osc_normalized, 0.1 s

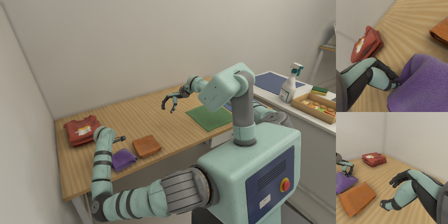R 589 -25 962, -13 55 -82, 97 24 0, 46, tips 13 10 104, 18 68 105, 3 69 105. L 615 318 797, -14 -1 -99, -99 -6 14, 0, tips 13 -30 105, 17 -42 105, 3 -40 106. Base. Camera -162 439 1523, 71 -44 -55, -55 -83 -4

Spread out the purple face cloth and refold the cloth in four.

[0.000, 0.000, 0.000, 0.000, 0.000, 0.000, -0.15, 0.000, 0.000, 0.000, 0.000, 0.000, 0.000, 0.000, 0.000, 0.000, 0.000, 0.000, 0.014, 0.002, -0.005, 0.000, 1.00, 0.000, 0.000, 0.000, 0.000, 0.000, 0.000, 0.000, 0.000, 0.000, 0.000, 0.000, 0.000]
